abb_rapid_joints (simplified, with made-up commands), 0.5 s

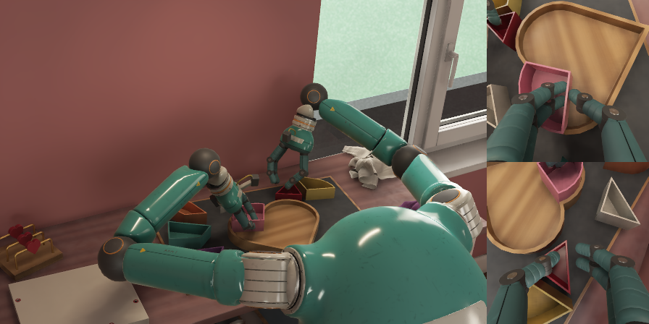R joints 102 50 -34 76 -82 104 -160, 591 -103 68, -20 46 -87, 88 48 5, 22, tips 0 -20 146, 12 19 147, -12 19 147. L joints 94 63 -39 116 -83 79 -129, 483 53 54, -2 -54 -84, -94 30 -17, 0, tips 0 9 145, 12 -8 147, -12 -8 147. Torso joints 227. Base. Camera -900 895 1211, 74 -43 -52, -48 -87 5
T_ROB_R: MoveAbsJ [102.2,49.8,-33.9,76.2,-82.4,103.7,-160.1], v10, fine, tool0;
T_ROB_R: g_MoveTo 21.6;
T_ROB_R: Set_thumb [0.0,-19.9,145.6];
T_ROB_R: Set_index [11.5,18.8,146.5];
T_ROB_R: Set_middle [-11.5,18.8,146.5];
T_ROB_L: MoveAbsJ [93.7,63.2,-39.2,116.2,-82.6,78.9,-129.3], v10, fine, tool0;
T_ROB_L: g_MoveTo 0.0;
T_ROB_L: Set_thumb [0.0,8.9,145.2];
T_ROB_L: Set_index [11.5,-8.3,146.8];
T_ROB_L: Set_middle [-11.5,-7.7,147.3];
Set_torso [227.1];
Set_base [0.0,0.0,0.0];

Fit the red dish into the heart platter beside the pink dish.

T_ROB_R: MoveAbsJ [99.3,49.6,-34.5,77.0,-83.7,101.3,-161.6], v60, fine, tool0;
T_ROB_R: g_MoveTo 4.4;
T_ROB_R: Set_thumb [0.0,-10.4,145.6];
T_ROB_R: Set_index [11.5,9.8,146.6];
T_ROB_R: Set_middle [-11.5,9.8,146.6];
T_ROB_L: MoveAbsJ [93.7,63.2,-39.2,116.2,-82.6,78.9,-129.4], v10, fine, tool0;
T_ROB_L: g_MoveTo 22.3;
T_ROB_L: Set_thumb [0.0,20.5,144.8];
T_ROB_L: Set_index [11.5,-19.5,146.4];
T_ROB_L: Set_middle [-11.5,-19.2,146.8];
